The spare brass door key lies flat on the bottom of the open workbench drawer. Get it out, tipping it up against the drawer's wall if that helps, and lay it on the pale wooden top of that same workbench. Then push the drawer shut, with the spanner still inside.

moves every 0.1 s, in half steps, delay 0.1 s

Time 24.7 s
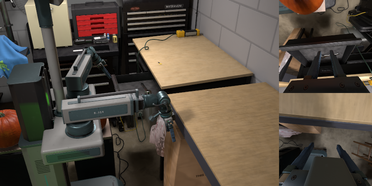C530 R538736542522597505522500402080e499673533 L438729709550586511479499598030e407673677

R500556500e502544500 L500552500e502544502
R500554500e500544500 L500550500e500544502
R500554498e500544500 L500550500e500544502
R498554498e500544500 L498550498e500544500
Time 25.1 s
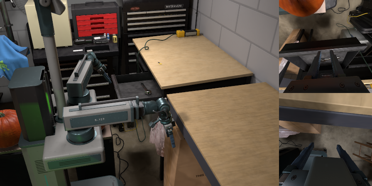C530 R538744542522597505522500402080e499683533 L438737709550586511479500598030e407683677

R498552498e498544500 L498548498e500544500
R500544500e496544498 L500540498e496544498
R500530500e496534498 L500528500e496534500
R500514498e498516500 L500512500e498516500
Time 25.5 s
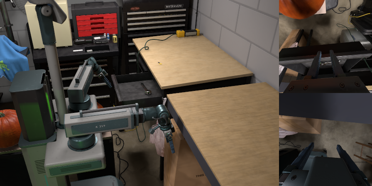C530 R538755542523597506522500402080e499693533 L438748709552585512479500598030e406693676

R500500498
hold
hold
hold
L508498500
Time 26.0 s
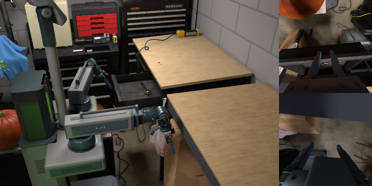C530 R538756542523597506522500402080e499695533 L438749709552585512479500598030e406695677

L516498501
L524498505
L528496507
L538496508
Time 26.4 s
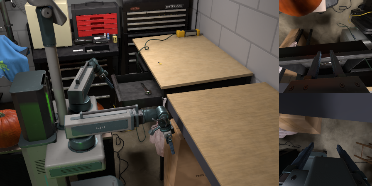C530 R538756542523597506522500402080e499695533 L442749710552585512479500598030e408695677

L551496509
L573496514
L585496516
L593496517
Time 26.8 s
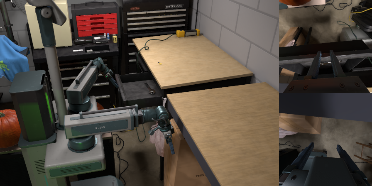C530 R538756542524597506522500402080e499695533 L453749712551585512479499598029e416695679

L593496519
L593496519
L591496519
L593496517
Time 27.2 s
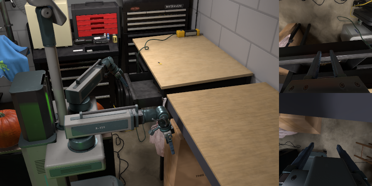C530 R538756542524597506522500402080e499695533 L471749716551585512479499598029e430695684

L593494517
L593494519
L591494519
L591494519
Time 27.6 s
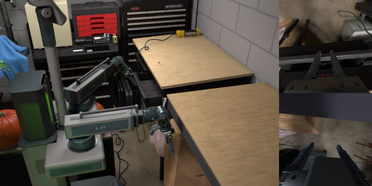C530 R538756542524597506522500402080e499695533 L486749719551585512479499598030e445695689

L589494518
L579494516
L565494513
L551494509
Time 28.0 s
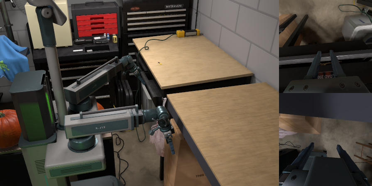C530 R538756542523597506522500402080e499695533 L504749723551585512479499598030e459695694

L542494508
L534494506
L528494505
L522494503
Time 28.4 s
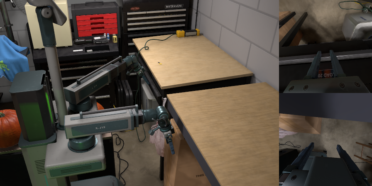C530 R538756542523597506522500402080e499695533 L511749725551585512479499598030e466695696

L518494503
L516494501
L514494501
L510494500
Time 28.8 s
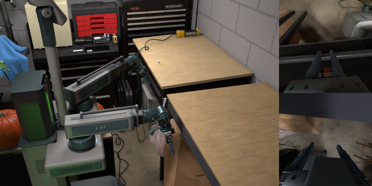C530 R538756542523597506522500402080e499695533 L514749725551585512479499598030e468695697

hold
hold
L490498497500500500540
L470502492500500504540
L441504487498500506540
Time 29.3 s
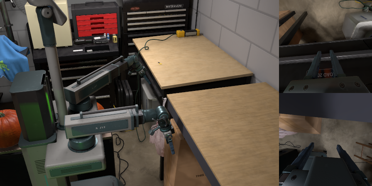C530 R538756542523597506522500402080e499695533 L513749725551585512479499598030e468695696

L423504484498500506540
L417504482498500508534
L419506482498500508500
L433504485498500508500
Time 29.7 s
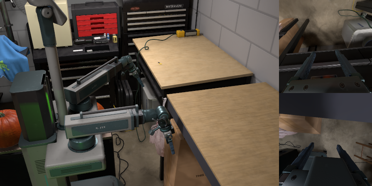C530 R538756542523597506522500402080e499695533 L499751722547588511479499598070e458695693

L447502489
L472500493
L490498497500500502500
hold
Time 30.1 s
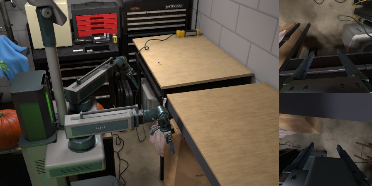C530 R538756542523597506522500402080e499695533 L488752720544589510479499598080e450695691

hold
hold
hold
hold
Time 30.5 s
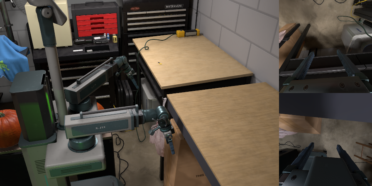C530 R538756542523597506522500402080e499695533 L488752720543590510479499598080e450695691

hold
hold
hold
hold
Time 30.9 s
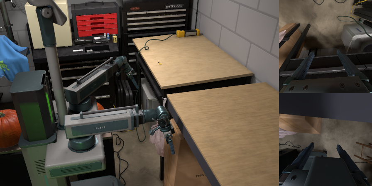C530 R538756542523597506522500402080e499695533 L488752720543590510479499598080e450695691

done
